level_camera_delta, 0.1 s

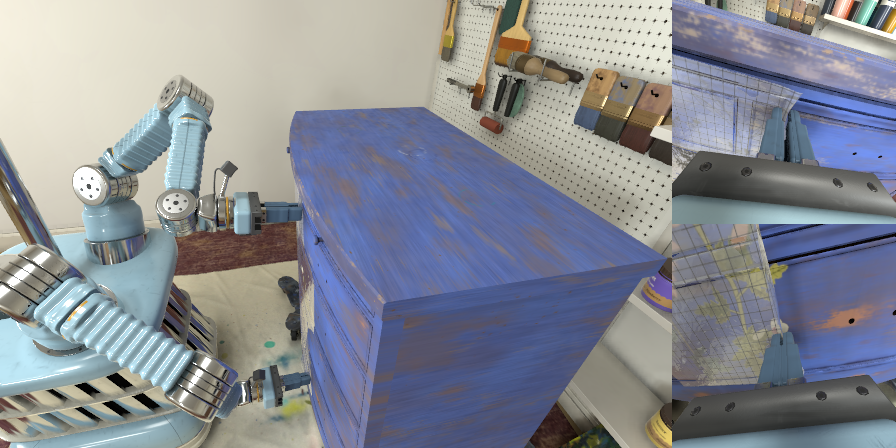R -61 903 568, 95 9 31, 31 0 -95, 2. L -74 377 611, 96 12 27, 27 -6 -96, 8. Camera 1147, 2 55 83, 100 -3 0

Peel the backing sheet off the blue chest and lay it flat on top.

R504499504500499500498 L504500507500498500492
